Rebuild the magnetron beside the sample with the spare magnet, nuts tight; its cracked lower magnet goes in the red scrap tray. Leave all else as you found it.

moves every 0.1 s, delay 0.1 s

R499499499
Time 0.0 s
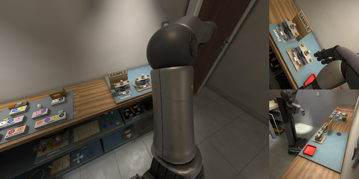C542 R548563370500600500431500573081t513490603i518589604m503590605r489590602e518516299

R499496499
R499490499e501491501
R499484499e501484501
R499481499e500480501
R499486499e500486501
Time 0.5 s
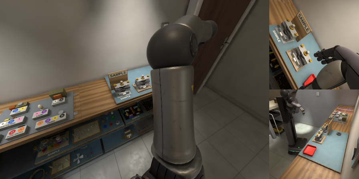C542 R548563370500600500431500573081t513490603i518589604m503590605r489590602e518515299

hold
hold
hold
B501499499
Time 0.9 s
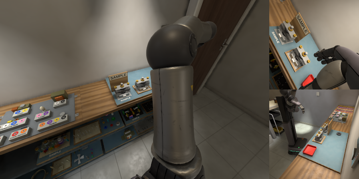C542 R548563370500600500431500573081t513490603i518589604m503590605r489590602e518516299

B506496493
B516490481
B527483468
B536476457
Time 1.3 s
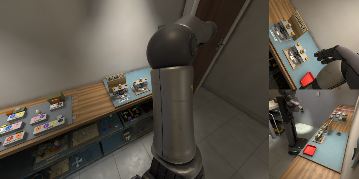C542 R548562371500600500431500573081t513490603i518589604m503590605r489590602e518516300

B544470448
B549466441
B552464436
B553463434
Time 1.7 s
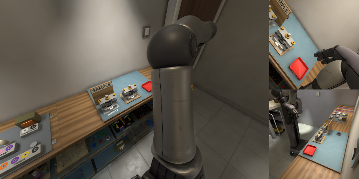C542 R548563370500600500431500573081t513490603i518589604m503590605r489590602e518516296

B553463436
B550465440
B544469446
B537475454
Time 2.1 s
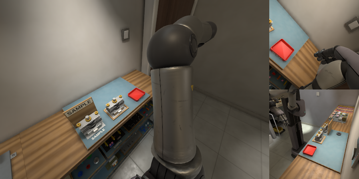C542 R548563370500600499431501573081t513490603i518589604m503590605r489590602e519516298

B529481465
B519488477
B508495490
hold
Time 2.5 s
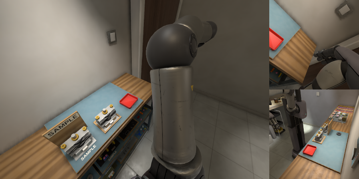C542 R548563370500600500431500573081t513490603i518589604m503590605r489590602e518515297

hold
B500500500
Rr500495501
Ri501500500m501500500r500472498
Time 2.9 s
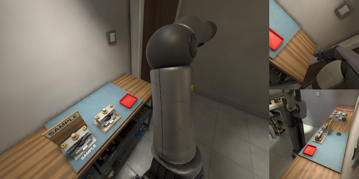C542 R548563370500600500431500573081t513490603i518589604m503590605r489589602e518516299

Ri502500500m502500500r501448478
Rr502452460
Rr501471457
Rr501492475
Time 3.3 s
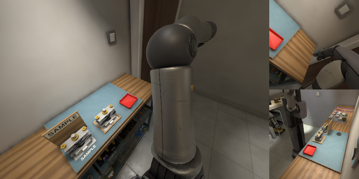C542 R548563370500600500431500573081t513490603i520589604m505590605r491535568e518516299

hold
Rr500500495
Rr500500496
R497501500501499501500
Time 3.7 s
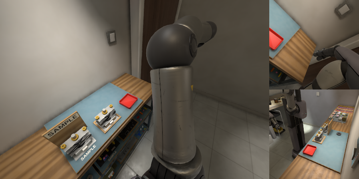C542 R548563370500600500431500573081t513489603i520589604m505590605r492534558e518516299

R492505503502497504500
R486509506504495508500
R479514509506494512500
R473517512509492516500e509502505
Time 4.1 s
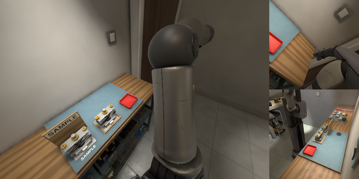C542 R544566372492600503428492569081t513489603i520589604m505590605r492534556e520516300

R466519514512491519500e511503506
R460519515514492522500e513504507
R454519515516493526500e516504507
R449516515517495528500e518505508
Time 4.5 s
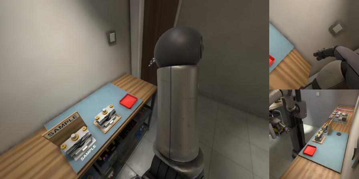C542 R532572377471594515427468560081t513489603i520589604m505590605r492534556e523517301

R446514514519498530500e519506508
R444510512519503532500e521507508
R444506510517508533500e522508508
R445502508515512532500e523508508
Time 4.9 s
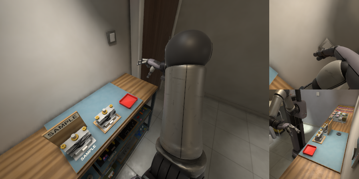C542 R512576383439572533445432548081t513489603i520589604m505590605r492534556e529518304

R449500505512516529500e523509508
R453498503509520526500e522510507
R459497502505524521500e520510506
R465498501501526515500e517509506
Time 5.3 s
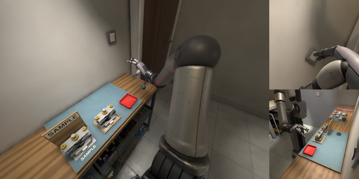C542 R494575386428542555481412544081t513489603i520589604m505590605r492534556e537521306

R471499501497527509500e514508505
R477502500493527502500e512507504
R482504499490526496500e509506503
R485507496487524491500e507504502
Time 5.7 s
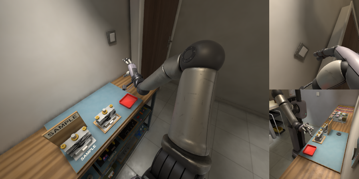C542 R485575387445538574506413549081t513489603i520589604m505590605r492534556e542524308

R487511492484521488500e505504502
R487515487480517485500e504503502
R486517482478512483500e503502501
R483517476476507482500e503502501
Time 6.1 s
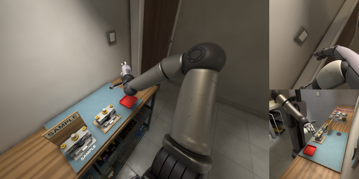C542 R481581384473562573507425566081t513489603i520589604m505590605r492534556e544526309

R481517469475502482500e503502501
R479516463474498482500e503502501
R478514458474493483500e503501500
R477512454475489485500e503501500
